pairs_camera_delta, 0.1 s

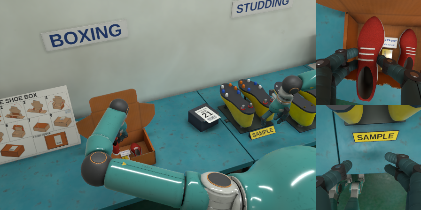R 507 73 1216, -2 64 76, 95 -23 22, 55, tips 0 -37 145, 12 35 147, -12 36 147. L -192 159 1170, -21 63 75, 92 -13 36, 27, tips 0 21 146, 12 -24 147, -12 -22 147. Base. Camera 949, -6 -80 -59

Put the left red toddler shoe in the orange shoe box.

R: position x=+0 y=+0 z=+0 grip=-1 thumb thumb_x=+0 thumb_y=+0 thumb_z=+0 index index_x=+0 index_y=+0 index_z=+0 | L: position x=-2 y=+7 z=+10 grip=-15 thumb thumb_x=+0 thumb_y=-10 thumb_z=-3 index index_x=+0 index_y=+8 index_z=-2 middle middle_x=+0 middle_y=+8 middle_z=-2 | base forward=+0 left=+0 turn_left=+0.0
